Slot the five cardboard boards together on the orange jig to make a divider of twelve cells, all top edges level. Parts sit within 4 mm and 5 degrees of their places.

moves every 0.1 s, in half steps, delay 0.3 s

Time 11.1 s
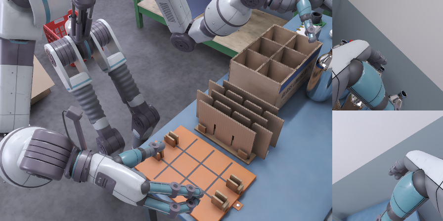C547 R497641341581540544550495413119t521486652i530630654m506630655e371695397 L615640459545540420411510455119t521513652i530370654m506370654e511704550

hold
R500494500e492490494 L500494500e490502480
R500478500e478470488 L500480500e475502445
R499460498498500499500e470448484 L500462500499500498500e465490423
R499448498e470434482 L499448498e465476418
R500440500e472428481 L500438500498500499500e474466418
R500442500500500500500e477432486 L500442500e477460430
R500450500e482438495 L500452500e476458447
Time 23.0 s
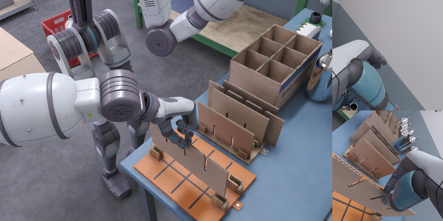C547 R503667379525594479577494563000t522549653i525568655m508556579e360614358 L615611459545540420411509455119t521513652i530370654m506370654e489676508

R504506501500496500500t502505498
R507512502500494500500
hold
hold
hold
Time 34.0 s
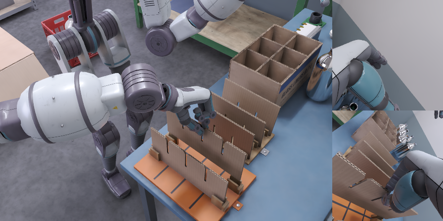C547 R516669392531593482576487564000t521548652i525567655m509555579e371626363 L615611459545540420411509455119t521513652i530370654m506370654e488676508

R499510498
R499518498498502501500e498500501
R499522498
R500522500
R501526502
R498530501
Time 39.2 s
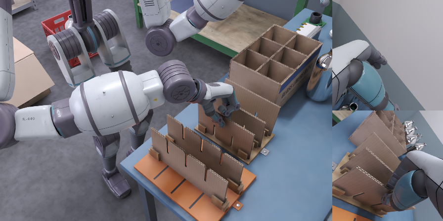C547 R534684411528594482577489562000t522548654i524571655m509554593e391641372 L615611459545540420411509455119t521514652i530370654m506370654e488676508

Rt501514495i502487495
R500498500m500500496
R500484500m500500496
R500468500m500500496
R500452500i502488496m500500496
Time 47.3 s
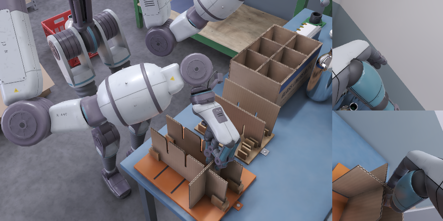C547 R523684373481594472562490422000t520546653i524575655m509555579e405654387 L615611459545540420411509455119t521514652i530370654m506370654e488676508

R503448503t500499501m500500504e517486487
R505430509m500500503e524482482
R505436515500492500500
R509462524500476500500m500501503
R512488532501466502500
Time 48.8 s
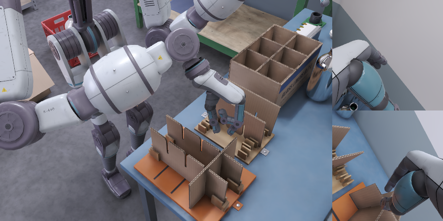C547 R531669391499594465595490469006t521539654i524577655m509554593e401646378 L615611459545540420411509455119t521514652i530370654m506370654e488676508

R516502539502460499500
R516504539504460499500e500474477
R518504539502460499500e503472476
R518502539502460499500e508474477
R518504540502462499500e510474478
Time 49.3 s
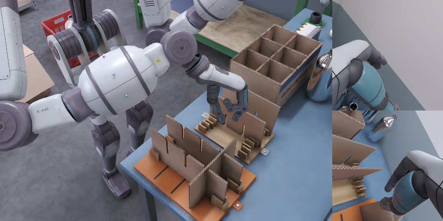C547 R535669403511594467599490505006t521539654i524577655m509554593e400642374 L615611459545540420411509455119t521513652i530370654m506370654e488676508

R518504539502462499500e515472479
R518502539502460499500
R515504535502462499500
R515504529502468499500
R513502521502478501500
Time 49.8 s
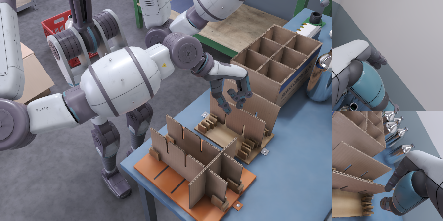C547 R540670413523594473591490540006t521539654i524577655m509554593e403635368 L615611459545540420411509455119t521514652i530370654m506370654e488676508

R506502515502486501500
R504500507502492499500
R501500502
hold
hold
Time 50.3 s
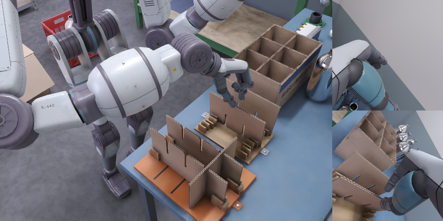C547 R543671421528594480578489561006t521539654i524577655m509554593e408630365 L615611459545540420411509455119t521514652i530370654m506370654e488676508

R500502500
R500514500
R500528500
R501534502
R500530500
R500528500
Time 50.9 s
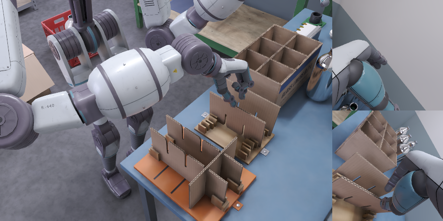C547 R544672421529594481578489562006t521539654i524577655m509554593e407630365 L615611459545540420411509455119t521514652i530370654m506370654e488676508

R500530500t500503500i500499500
R500528500t500506499i500495500
R500524500
R500514500t500505500i500495500
Ri500495500
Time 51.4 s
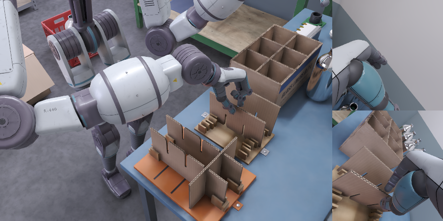C547 R544680421529594481578489562006t521540654i524577655m509554593e406633367 L615611459545540420411509455119t521513652i530370654m506370654e488676508

Rt500503500i501495500
Rt500505500i500499500
Rt500505500
Rt500504499i501493498m500500499
Rt501508497i502487496m500500496
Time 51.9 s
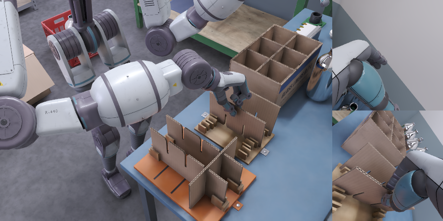C547 R544683422529594481578489562000t521547653i524570656m509554593e406634368 L615611459545540420411509455119t521514652i530370654m506370654e488676508

Rt502512495i503482494
R500498500i503484494m500500496
R500486500t502513495m500500496
R499468498m500500496
R499450498t501514495i502485495m500500496
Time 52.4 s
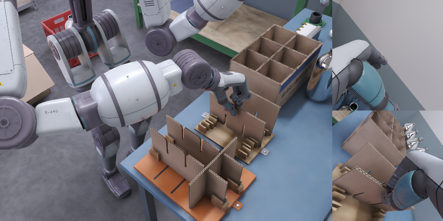C547 R544683422529594481578489562000t521549653i524569655m509555589e406634368 L615611459545540420411509455119t521514652i530370654m506370654e488676508

R498444501m500500496
R501452502
R501466502m500500496
R502482499
hold
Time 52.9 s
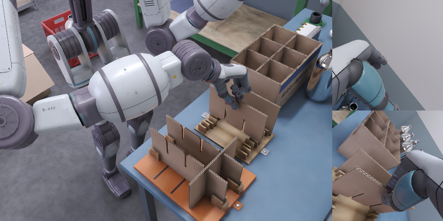C547 R544674421529594481578489562000t521548653i525568655m509555584e407631366 L615611459545540420411509455119t521513652i530370654m506370654e488676508

R500500500m500501498
hold
R500498500
R500482500
R500462500
R500436500
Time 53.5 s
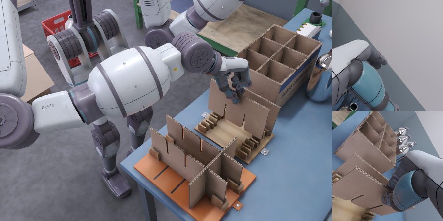C547 R544670421529594481578489562000t521548653i525568655m509556579e408629364 L615611459545540420411509455119t521514652i530370654m506370654e488676508

R500418500e518462476
R494412495500504500500
R488422489500510500500
R482450482500522500500
R479478479500532500500
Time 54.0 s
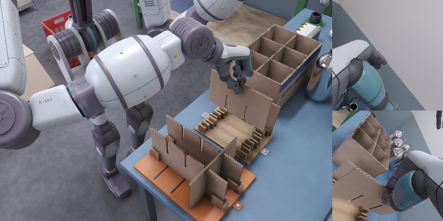C547 R544657421529594481577489562000t521548653i525568655m509556579e410624361 L615611459545540420411509455119t521514652i530370654m506370654e488676508

R476498476500538500500
R475500472500540500500
R473500471500540500500
R473502471498538499500
R473502472498538499500
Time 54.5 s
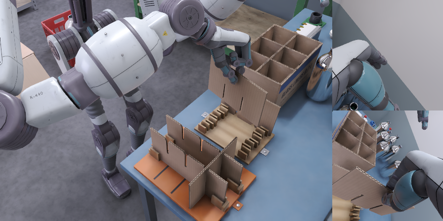C547 R539646416524594475589488544000t521548653i525568655m509556578e408623360 L615611459545540420411509455119t521514652i530370654m506370654e488676508

R473502472498538501500
R473502472498538501500
R474502470498540501500e497514511
R474502470498540499500t503514496e501514512
R474502470498538499500e503516512
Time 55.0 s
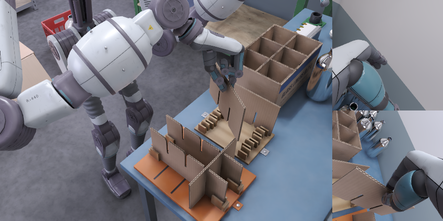C547 R531646408515594469599488510000t521548653i525568655m509556578e404630364 L615611459545540420411509455119t521514652i530370654m506370654e488676508

R473506472500538500500e506520513
R473502471498540501500e508516514
R474500470498540501500e510514514
R475502472498538501500
R475504472498538501500
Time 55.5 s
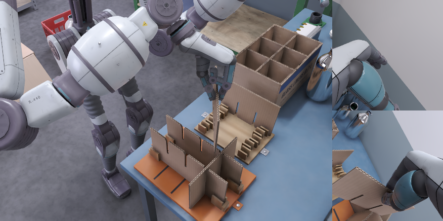C547 R524647400504594466596487475000t521549653i525568655m509556578e403634367 L615611459545540420411509455119t521514652i530370654m506370654e488676508

R474502470498538501500
R474502468499538502500
R475502472499536502500
R482502480498526501500
R490502488498516501500
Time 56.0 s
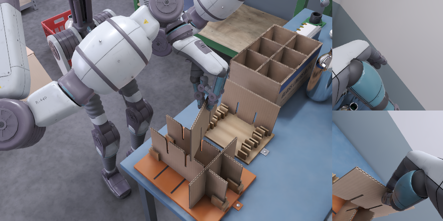C547 R516647392493594466581486443000t521549653i525568655m509556578e405638371 L615611459545540420411509455119t521514652i530370654m506370654e488676508

R496502495498510501500e507494496
R502498501e514452463
R505496503500504500500e520400425
R495498491500508500500e517368409
R487504483502512501500e507394433
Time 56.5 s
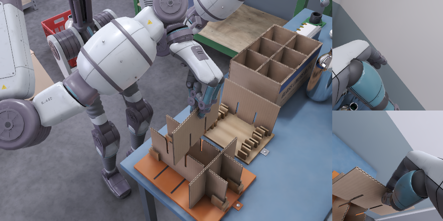C547 R512647387486594468567485427000t521549653i525568655m509556578e407639372 L615611459545540420411509455119t521514652i530370654m506370654e488676508

R487502485502510501500e502446470
R492500494502506501500e500484492
hold
hold
hold
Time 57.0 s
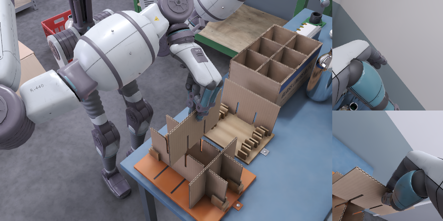C547 R510647385483593469562485423000t521549653i525568655m509556578e410616357 L615611459545540420411509455119t521513652i530370654m506370654e488676508

R502502499
R500510500
R500520500
R499526498
R499526498
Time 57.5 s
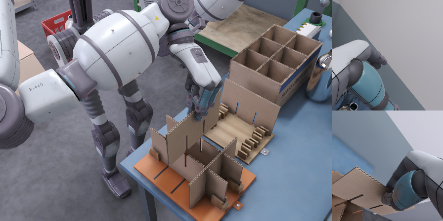C547 R510647385483594469561486422000t521549653i525568655m509556578e410616356 L615611459545540420411509455119t521514652i530370654m506370654e488676508

R500528500
R500532500
R500540500
R500548500e489512505
R500556500e489514505
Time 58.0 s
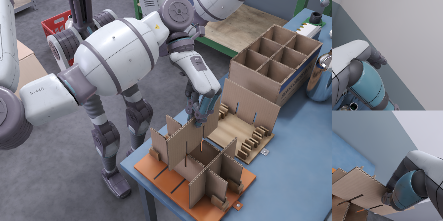C547 R510653385482594469561486422000t521549653i525568655m509556578e409618358 L615611459545540420411509455119t521514652i530370654m506370654e488676508

R500556500e490516507
R500558500
R500556500
R500556500
R500554500
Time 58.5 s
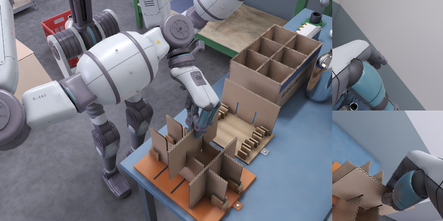C547 R510665385482594469561486422000t521549653i525568655m509556578e407622360 L615611459545540420411509455119t521514652i530370654m506370654e488676508

R500548500e493512506
R498542501
R500536500
R500530500
R500518500
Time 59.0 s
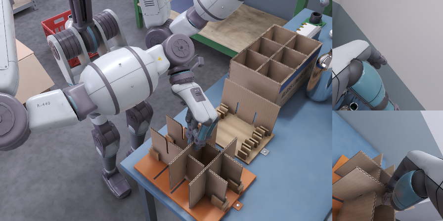C547 R510679385482594469561486422000t521549653i525568655m509556578e405627362 L615611459545540420411509455119t521514652i530370654m506370654e488676508

Rt505514495
hold
hold
R500504500t504510497i502489496
R500498500t501503499i500496499
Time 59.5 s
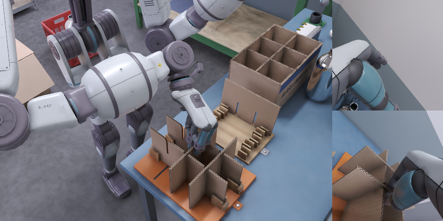C547 R510683385483594469561485422000t520549653i524568655m509556578e404629364 L615611459545540420411509455119t521514652i530370654m506370654e488676508

Rt500499500i500500499
Ri500501500
R500498500
Rt500499500i500501500
Rt501497500i500502500
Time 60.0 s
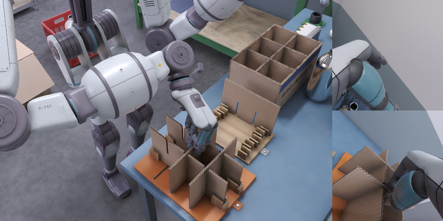C547 R510683385483594470561486422000t520548653i524570656m509556578e404629363 L615611459545540420411509455119t521514652i530370654m506370654e488676508

Rt501493500i499507499m500499503
Rt501492500m500500505
Rt500495500m500499510
R500494500i500501500
R500476500m499501505
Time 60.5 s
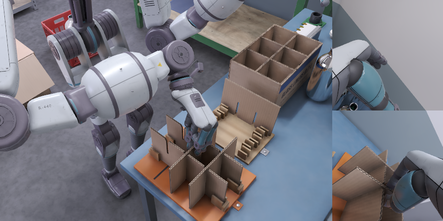C547 R510683385483594469561486422000t521545653i524573655m509555579e404629363 L615611459545540420411509455119t521514652i530370654m506370654e488676508

R502456501m500500503e507480488
R506436505500498500500m500500503e514474485
R512434513500492500500e519474486
R520458525501480502500m500500502
R529484535501468502500m500500502
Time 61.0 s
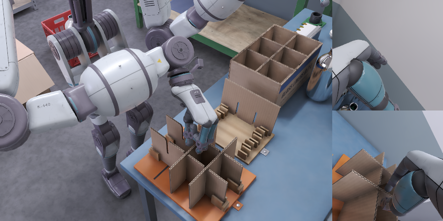C547 R510678385483594469561486422006t521540653i524577655m508555589e405627362 L615611459545540420411509455119t521514652i530370654m506370654e488676508

R535498540501462502500
R537500541500460500500
R540502544500460500500e512484492
R540504544500460500500e514482492
R540502543502460499500e512484492
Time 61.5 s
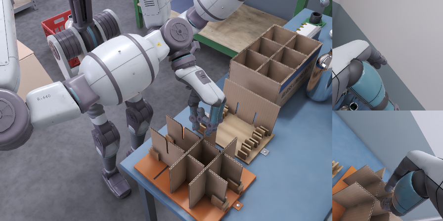C547 R517668392489593466576486437006t521540653i524577655m509555593e409622360 L615611459545540420411509455119t521514652i530370654m506370654e488676508

R538504543502462501500e511486495
R538504543502460499500e513486496
R540502544502460499500e513484496
R538506545502460499500e515486495
R540502543502460499500e519480494
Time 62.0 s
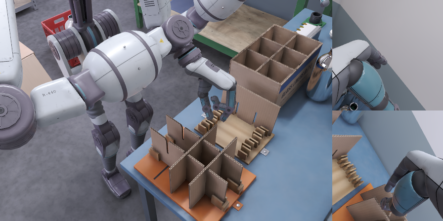C547 R527669404500593464594487468006t521540653i524577655m509555593e413618358 L615611459545540420411509455119t521514652i530370654m506370654e488676508

R539506541502460501500e521480494
R539502541502462499500e524478495
R540502543502462499500
R540502543502460499500
R542504542501460502500
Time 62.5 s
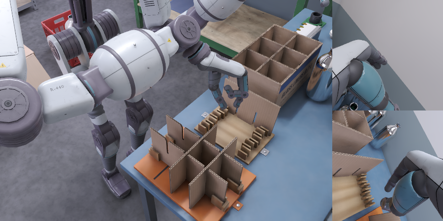C547 R538670416512593466599488503006t521540653i524577655m509555593e419613357 L615611459545540420411509455119t521514652i530370654m506370654e488676508

R542504542501460502500
R542502542502460499500e543460498
R539502539502462499500
R533502534502468501500
R526502526502474501500
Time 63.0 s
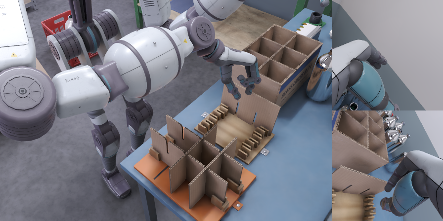C547 R549670428522593472592489538006t521540653i524577655m509555593e428607356 L615611459545540420411509455119t521514652i530370654m506370654e488676508

R517502516502482499500
R509500508502490499500
R503500503
hold
hold
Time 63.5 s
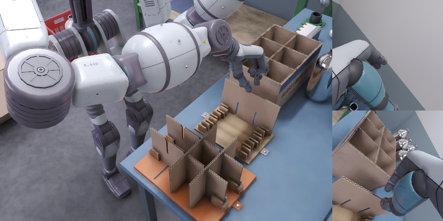C547 R557671436529593479578489561006t521540653i524577655m509555593e438597357 L615611459545540420411509455119t521514652i530370654m506370654e488676508

R498516501
R496530501
R496536501
R499530498
R499528498
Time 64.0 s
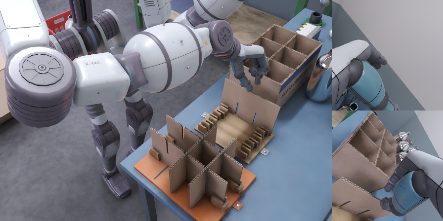C547 R558672436529594481578489562006t521540653i524577655m509555593e438597357 L615611459545540420411509455119t521514652i530370654m506370654e488676508

R500530500t501501500i500499500
R500528500t500504500i500496500
R500524500
R500516500t500504500i500496500
Rt500504500i500496500e504496501
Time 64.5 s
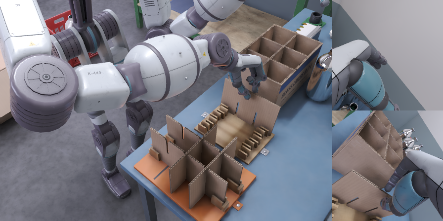C547 R557681436529594481578489562006t521540653i524577655m509555593e437603359 L615611459545540420411509455119t521514652i530370654m506370654e488676508

Ri500496500
Rt500504500i500495500
Rt500499500i500495500
Ri500495500
Rt501505498i501496498m500500499
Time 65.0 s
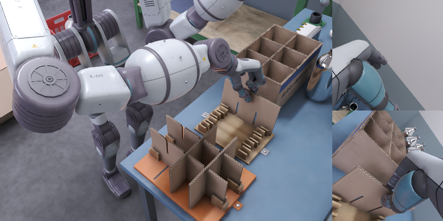C547 R558684436529594480578489562000t521545653i524571655m509555593e438604359 L615611459545540420411509455119t521514652i530370654m506370654e488676508

Rt502512496i502492496m500499496
R500498500t502516495i502489495
R500484500m500500496
R500468500m500500496
R500452500t502512496m500500496
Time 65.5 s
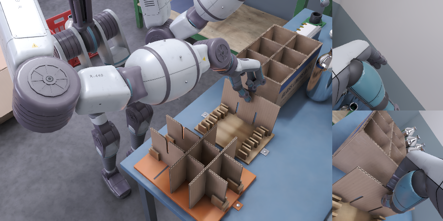C547 R557684436529594481578489562000t521546653i525567655m509554592e438604359 L615611459545540420411509455119t521513652i530370654m506370654e488676508

R500444500t502511497i502487495m500500496
R500450500m500500496
R500466500
R500484500t502512496m500500496
hold
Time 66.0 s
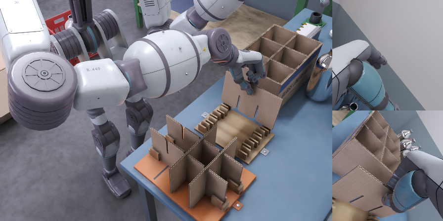C547 R557675436529594481578488562000t521548652i525568655m509554585e438599357 L615611459545540420411509455119t521514652i530370654m506370654e488676508

R500500500
Rm500501498
R500496500
R500482500
R500462500
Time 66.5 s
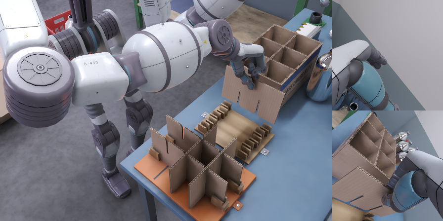C547 R557670436529594481578489562000t521548652i525567655m509554580e438596356 L615611459545540420411509455119t521514652i530370654m506370654e488676508

R501436502e507452489
R500416500
R492410494500504500500
R483420491501510502500
R470450482500522500500
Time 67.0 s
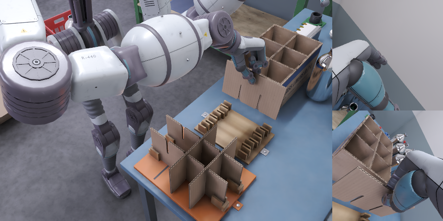C547 R557663436529594481577489562000t521548652i525567655m509555579e438591355 L615611459545540420411509455119t521514652i530370654m506370654e488676508

R462476476499534498500e468520491
R454500472499538498500e465536494
R453500468499538498500e465534496
R451502469499540498500e466534498
R449502469498540499500e471532500
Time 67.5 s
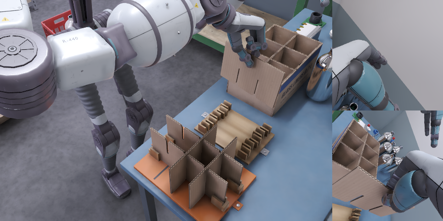C547 R551646433526594477586488550000t521548652i525567655m509555579e434585352 L615611459545540420411509455119t521514652i530370654m506370654e488676508

R450504471498540499500e475528501
R451504469498540499500e480526502
R451504469498538499500e482524503
R451504469498538499500e484524503
R451502469498540499500e488522503
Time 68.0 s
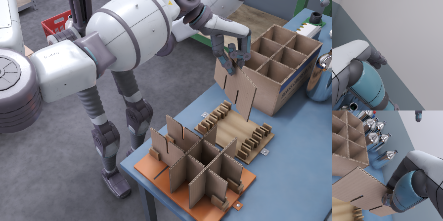C547 R538646424518593468598486517000t521548652i525567655m509555579e425594351 L615611459545540420411509455119t521513652i530370654m506370654e488676508

R451504469499540498500e491522505
R451504469498540499500e491520505
R451504469498540501500e492522507
R451502469498540501500e493520506
R451504469498540501500e493522506
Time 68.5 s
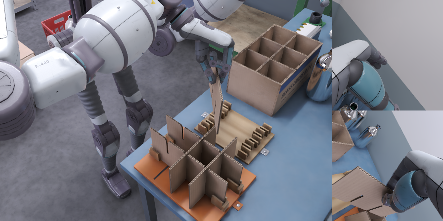C547 R525646415508593464597484482000t521548652i525567655m509555579e419600351 L615611459545540420411509455119t521514652i530370654m506370654e488676508

R451504469498540499500e492522507
R453502468498538499500e492520507
R464504475498530501500e493516504
R474504483498522501500e497512505
R479500485498518501500e502498499
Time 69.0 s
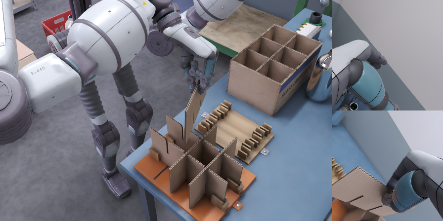C547 R511646406496593463584483449000t521548652i525567655m509555579e416605352 L615611459545540420411509455119t521514652i530370654m506370654e488676508

R480502489500516500500e520446482
R477502486500518500500e538390468
R473498479498524501500t503512496m500501500e545364470
R475500480500522500500e534390482
R481500487501516502500e521434492
